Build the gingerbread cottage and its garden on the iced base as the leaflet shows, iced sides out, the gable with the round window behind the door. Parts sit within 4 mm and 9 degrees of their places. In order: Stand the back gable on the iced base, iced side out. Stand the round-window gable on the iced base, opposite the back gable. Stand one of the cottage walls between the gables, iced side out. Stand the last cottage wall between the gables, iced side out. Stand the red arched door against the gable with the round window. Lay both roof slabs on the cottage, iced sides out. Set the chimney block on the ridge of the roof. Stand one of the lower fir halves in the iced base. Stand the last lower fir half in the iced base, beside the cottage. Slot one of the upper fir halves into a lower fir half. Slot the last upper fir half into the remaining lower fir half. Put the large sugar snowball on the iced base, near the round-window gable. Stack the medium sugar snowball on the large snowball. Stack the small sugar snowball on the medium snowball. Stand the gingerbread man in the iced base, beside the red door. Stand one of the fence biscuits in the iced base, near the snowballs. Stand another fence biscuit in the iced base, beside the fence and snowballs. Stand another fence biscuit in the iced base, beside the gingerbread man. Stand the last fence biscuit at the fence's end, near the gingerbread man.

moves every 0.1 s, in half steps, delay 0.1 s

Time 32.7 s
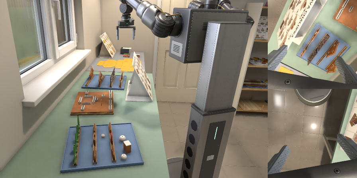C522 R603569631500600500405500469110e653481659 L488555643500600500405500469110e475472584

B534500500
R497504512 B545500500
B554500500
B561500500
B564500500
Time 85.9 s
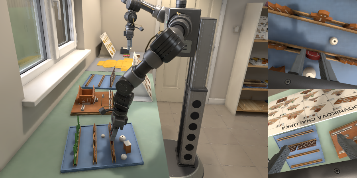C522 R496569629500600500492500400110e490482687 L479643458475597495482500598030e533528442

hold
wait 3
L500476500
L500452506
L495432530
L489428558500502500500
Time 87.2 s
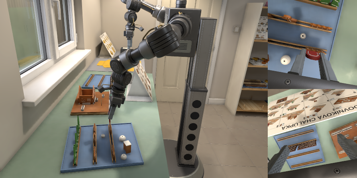C522 R496569629500600500492500400110e490482687 L475626480474596496484500599030e529524444

L478494614500502500500
L478494614500504498500
L476494612
L476494614e399504580
L476494612500502500500e405502586
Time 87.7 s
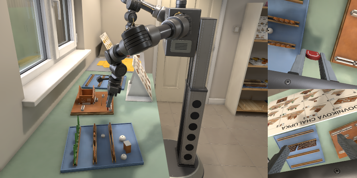C522 R496569629500600500492500400110e490482687 L469624508475597496486500599030e505526457

L476494610e410500597
L476494610500502500500e418500601
L476494612500502500500
L476496614500504500500
L476500614
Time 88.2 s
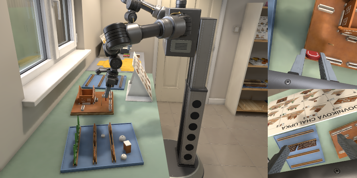C522 R496569629500600500492500400110e490482687 L463623536474597497487500599030e484527482

L478508612
L478522606500502500500
L476536600e472528602
L459540571e485528574
L443538541e493522546
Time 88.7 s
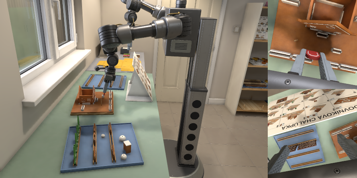C522 R496569629500600500492500400110e490482687 L457628562475597497489501599030e472531509

L438526515
L446518499502502502500
L466508493
hold
hold
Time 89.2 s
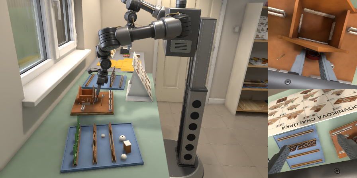C522 R496569629500600500492500400110e490482687 L445633565474597497490500599030e472535515

hold
hold
L496506498
L492514498500498500500
L494514498
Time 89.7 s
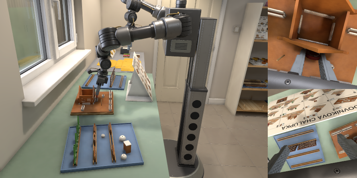C522 R496569629500600500492500400110e490482687 L444634565474597497490500599030e472535515

L498510500
L500508500
L500510500
L500514500
L502518500
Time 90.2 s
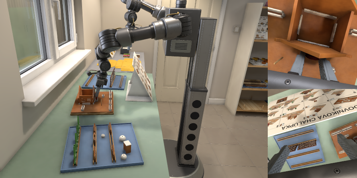C522 R496569629500600500492500400110e490482687 L443637565474597497489500599030e472537515

L502518500
L500516500
L500510500
hold
hold
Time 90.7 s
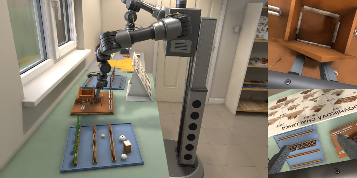C522 R496569629500600500492500400110e490482687 L444640565474597497489500599030e473540516

hold
R492506520500512494500e508498524 L500502500500500498516
R483512544498526488484e519498550 L502500500
R473524570496540482500e523520582 L506482500
R469538583492546478468e526542598 L510458504
R466548591490550476500e528564602 L514426506500502502500
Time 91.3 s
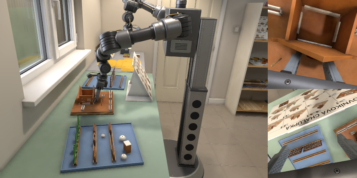C522 R493571636507600498477500403103e493483696 L444639565475597497489500599046e472539516

R466552589490552478473e534564601 L518406510500504502500
R467554585488552480500 L516396524500516506500
R465556581486550482482 L511402544500532512495
R465558579484548484500 L509440568500550520500
R463560581484550484484 L509476588502562524494
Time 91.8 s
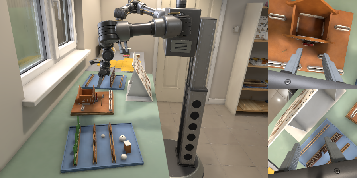C522 R484584658522596482438500422048e502498720 L448618570470595500500500600042e470525514

R463562579482550486500 L510504598506566526500e496514520
R461564577482548488494 L510510600510568526496
R461566575482548490500 L512512598514568526500
R461564571480546492500 L516512598518568524495
R461566571480546494500 L518512598522570520500
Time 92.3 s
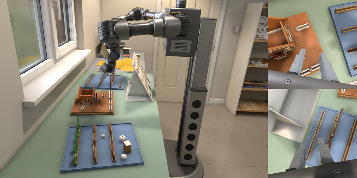C522 R475600678522588458411500454027e512514733 L450616593457586526553501585032e470528519

R459568573480546494500 L518510600524570518500e510544480
R459570571480544496500 L520508600526570516500
R461570569480542498500 L522508600528570514500
R467564555484534500500 L524510600530570513500
R475550538488526502500 L526512596530568509500
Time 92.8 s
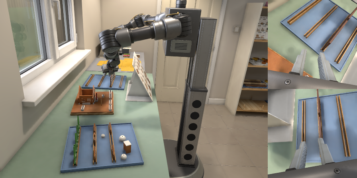C522 R465617696506578438400501491027e517529737 L455619618472572563591500541027e472539517

R486528518 L523520580526558504500
R494510506498506502500 L519524560520546502500
L511518534512528500500
hold
L500500500
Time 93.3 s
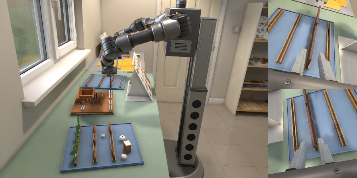C522 R462624701498574433400500503027e518535736 L460623636502558581600500498027e474548528

hold
hold
hold
R500518498
R500536498
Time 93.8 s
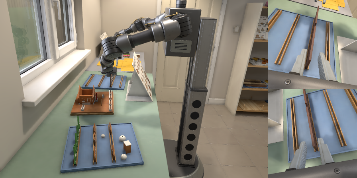C522 R462624701498574433400500503027e518535736 L460623636503558582600500497027e474549528

R500554498500500498500e480528478
R500560500e480530476
R500550498
R502536500
R500516500
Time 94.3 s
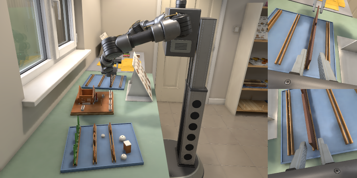C522 R462636701499574433400501503027e514541731 L460623636503558582600500497027e474549528

hold
hold
R500498500500500500473
hold
hold
hold
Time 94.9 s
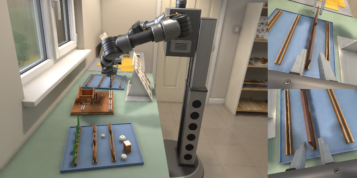C522 R462638701498574433400500503026e514543731 L460623636503558582600500497027e474549528

hold
hold
hold
hold
R500478500
R500454500
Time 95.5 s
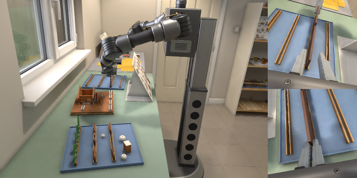C522 R462637701498574433400501503005e514543731 L460623636503558582600500497027e474549528

R502422500
R506404498
R510392496
R516392494
R528396488
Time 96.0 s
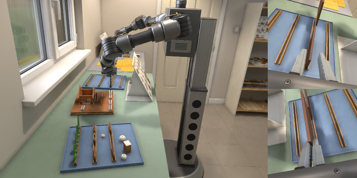C522 R463617701498575434400500503005e520530738 L460623636503558582600500497027e474549528

R540404485
R542422485
R534438487
R518466492
hold
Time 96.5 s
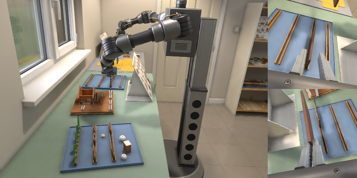C522 R471597697498575433400500503005e532519747 L460623636503558582600500497027e474549528

hold
R500500500
hold
R502500498
R498502492500502498500
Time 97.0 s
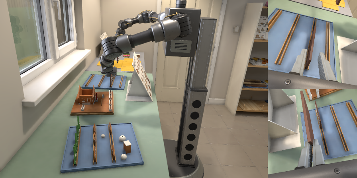C522 R471596697498574433400501503005e533519747 L460623636503558582600500497027e474549528

R494508482500506494500
R491514470498512490500
R487520458498520486500
R483522446496526482500
R483522434496532478500
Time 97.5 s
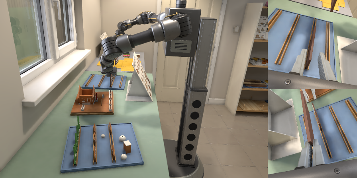C522 R469599691498574433401509513005e531521746 L460623636503558582600500497027e474549528

R481520426494536476500e486540488
R479514418490542474500e486546490
R479510416486546472500e490550488
R479502412485552470500e498548490
R479492412480556472500e502546492
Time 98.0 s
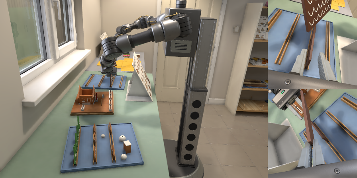C522 R464604671491570430416532544005e527531743 L460623636503558582600500497027e474549528

R481486414476558474500e506548494
R481474416474562476500e514548496
R483468422472564478500e518550496
R485460430470564481500e522550496
R489458444470560485500e522546496
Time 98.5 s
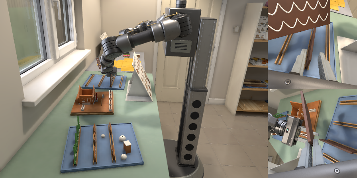C522 R459599651468560427457559568005e528542741 L460623636503558582600500497027e474549528

R493458458472554490500e520540496
R495462470476544494500e516532496
R494468480482534498500e512528494
R496474486488526498500e508522496
R500484492492518500500
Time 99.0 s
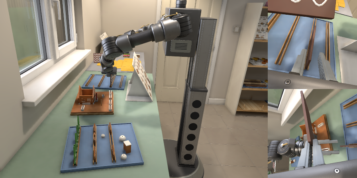C522 R457589642444549434489575566005e532551740 L460623636503558582600500497027e474548528

R500490494494510500500
hold
hold
R500500504
R502500520
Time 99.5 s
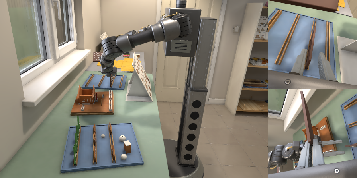C522 R457588641440548436493577564005e533554739 L460623636503558582600500497027e474549528

R503498542
R507498568
R507498584
R507500578
R505500558
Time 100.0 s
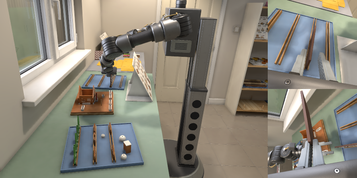C522 R458588655440548436493577564005e541549745 L460623636503558582600500497027e474549528

R501500532
R500500512
hold
hold
hold
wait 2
